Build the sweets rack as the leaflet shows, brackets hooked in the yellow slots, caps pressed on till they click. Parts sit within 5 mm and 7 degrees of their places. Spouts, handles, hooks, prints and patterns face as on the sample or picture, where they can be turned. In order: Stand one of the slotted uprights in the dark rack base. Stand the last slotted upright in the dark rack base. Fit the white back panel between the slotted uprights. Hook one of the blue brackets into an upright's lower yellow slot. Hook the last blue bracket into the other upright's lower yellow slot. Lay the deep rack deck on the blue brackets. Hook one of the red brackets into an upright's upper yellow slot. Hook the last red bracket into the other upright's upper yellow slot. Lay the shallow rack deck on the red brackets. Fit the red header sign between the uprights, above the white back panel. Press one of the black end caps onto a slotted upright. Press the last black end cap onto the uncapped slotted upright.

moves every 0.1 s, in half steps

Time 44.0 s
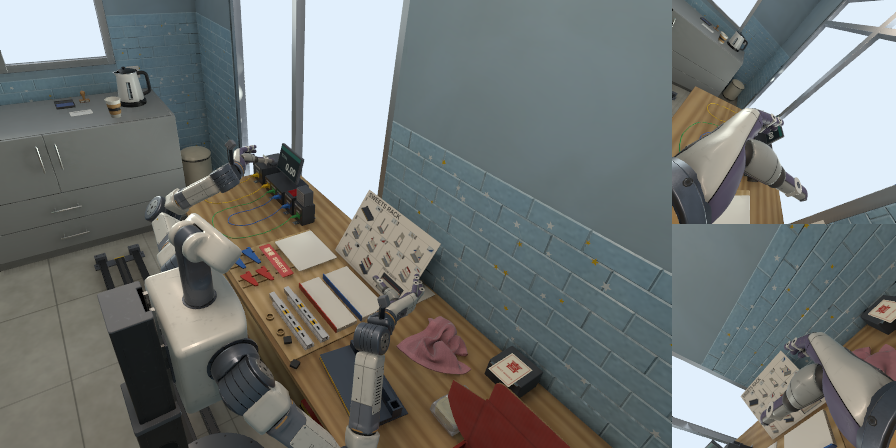C535 R561702483489498599599503511096t515488623i521606624m504606625r487607622l472604602e531768383 L451670603577512563563498423096t515512623i521394624m504394625r487393622l472396602e369716571

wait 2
Ri501500500r500489501l500498501
Ri502500500m501500500r500458494l502476507
Rm502500500r502437467l506446496
Rm502500500r503451448l507440468
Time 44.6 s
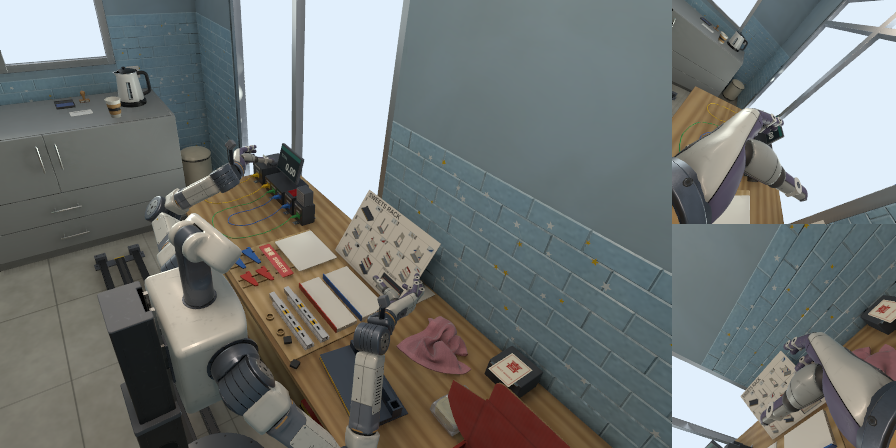C535 R561702483489498599599503511096t515488623i523605624m505606625r488560612l474574609e531768383 L451670603577512563563498423096t515512623i521394624m504394625r487393622l472396602e369716571

Ri501500500l505464455
Rl501490466
Rl500501485
Rr500500498
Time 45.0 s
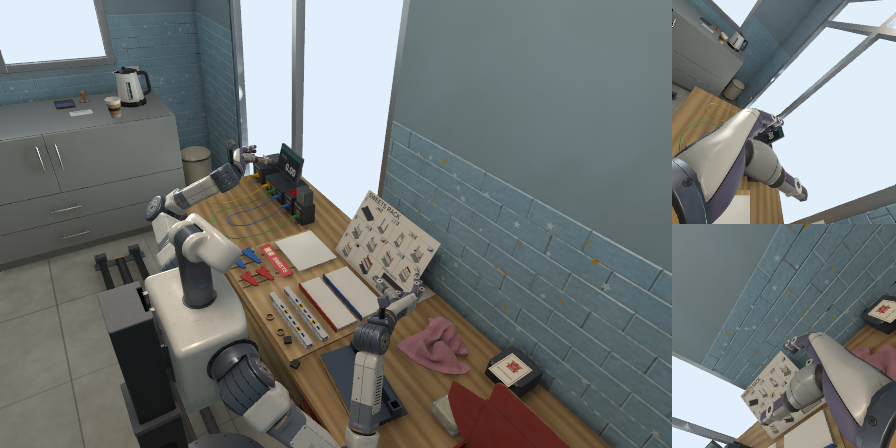C535 R561702483489498599599503511096t515488623i524605624m506606625r490539570l478538562e531768383 L451670603577512563563498423096t515512623i521394624m504394625r487393622l472396602e369716571

R500496500r500501496l500501497 L500496500e500496500
R500486500r500501496e500486500 L500486500e500486500
R500470500r500500498e500470500 L500470500e500472500
R500458500r500500499e500458500 L500456500e498454498
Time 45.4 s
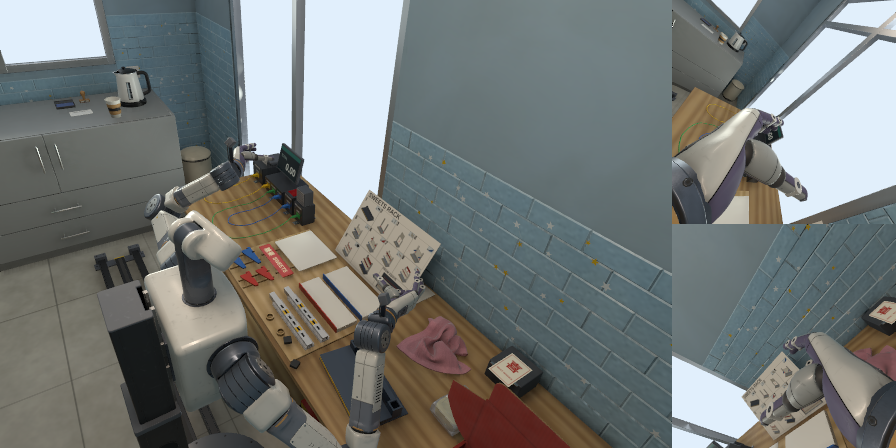C535 R561699483489498599599503511096t515488623i524605624m506606625r490540566l478539560e531765383 L451667603577512563563498423096t515512623i521394624m504394625r487393622l472396602e369713571

R500446500e505448503 L500446500e484426491
R500444500e507448505 L500444498e472412485
R500450500e504452501 L500448498e481428490
R500456500e500456500 L500454500e498450498
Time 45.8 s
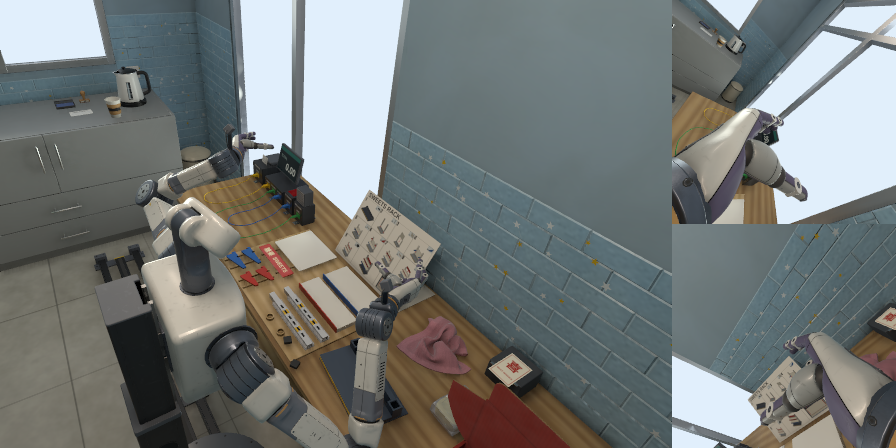C535 R561688483489498599599503511096t515488623i524605624m506606625r490540566l478539559e533755383 L450656603577512563563498423096t515512623i521394624m504394625r487393622l472396602e365698569

R500458500e498458498 L502458502e505464503
R500456500e500456500 L502456502e498454498
R500456500e500456500 L500458500e502458500
R500456498e500456500 L498454498e500458500
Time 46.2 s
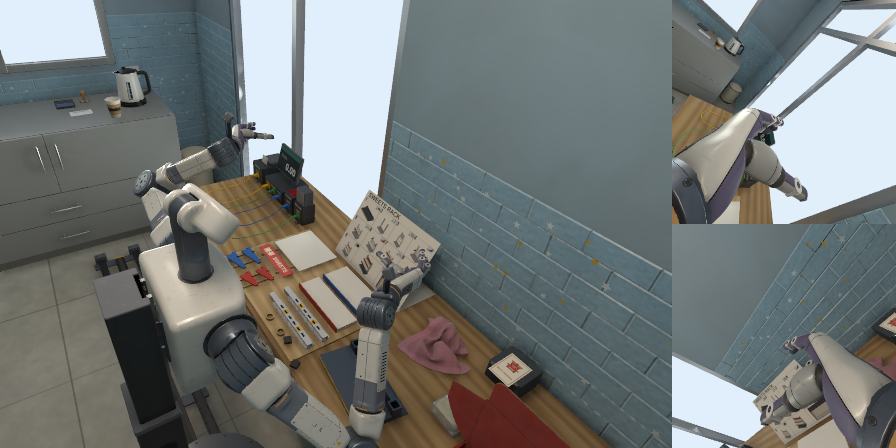C535 R561679483489498599599503511096t515488623i524605624m506606625r490540566l478539559e532746383 L451647603577512563563498423096t515512623i521394624m504394625r487393622l472396602e365689569

R500458500e500458500 L500458498e500458500
R500458500e500458500 L502458500e502458502
R500464500e496460499 L502464500e514478507
R500474500e491468494 L500472500e528504515
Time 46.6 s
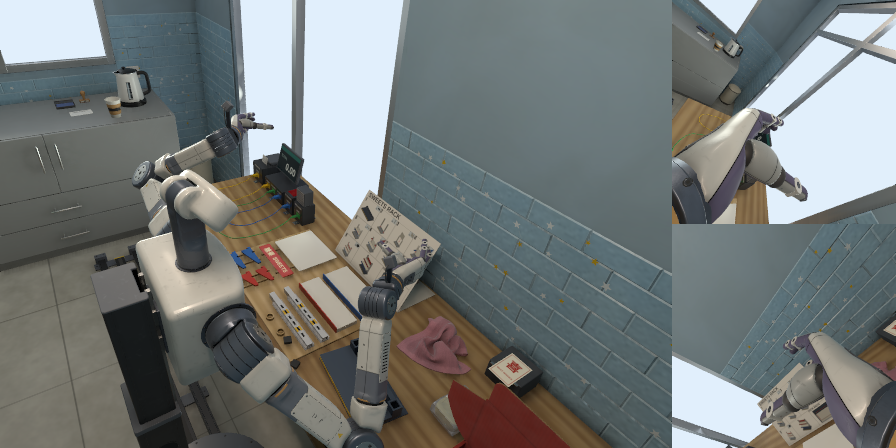C535 R561671483489499599599503511096t515488623i524605624m506606625r490540566l478539559e532737383 L451639603577512563563498423096t515512623i521394624m504394625r487393622l472396602e366682570

Le521510510
hold
R500500500
hold
